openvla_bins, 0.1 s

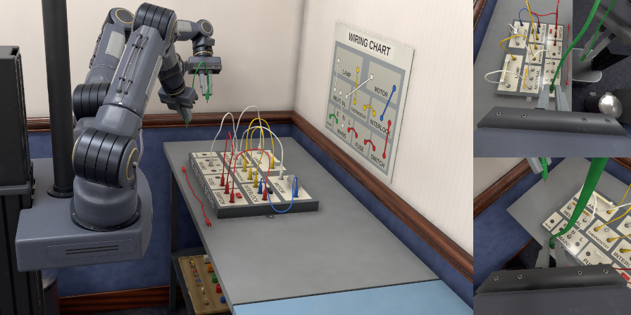R -161 -132 1766, 19 61 77, 90 21 -39, 11. L -100 -224 1879, 11 97 -22, -96 5 -27, 11. Base. Camera 750, 6 -93 -37

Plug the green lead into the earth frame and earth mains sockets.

139 135 141 134 132 127 0 126 141 131 127 127 127 0 128 128 128
